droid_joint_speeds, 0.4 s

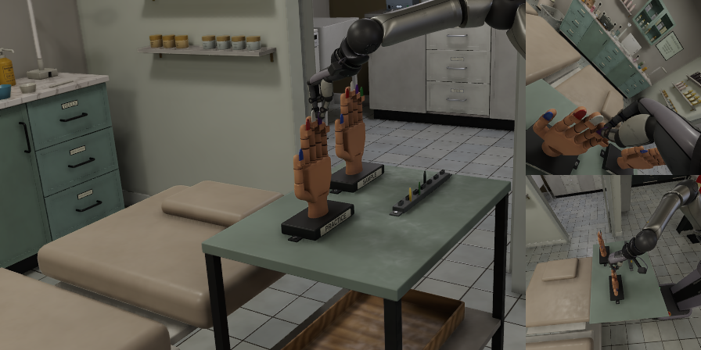R joints 136 21 54 88 -87 -61 75, 590 -34 1115, 10 1 -99, 98 -19 10, 0, tips 14 35 104, 15 45 105, 6 38 52, -9 36 47. Torso joints 754. Base. Camera -180 1204 1468, 57 -76 -31, -81 -58 -8

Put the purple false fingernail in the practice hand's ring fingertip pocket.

[0.01, 0.00, -0.01, 0.00, 0.00, 0.02, 0.01, 1.00, 0.000, 0.000, 0.000, 0.000, 0.000, 0.000, 0.000, 0.000, 0.000, 0.000, 0.000, 0.000, 0.000, 0.000, 0.000, 0.000]
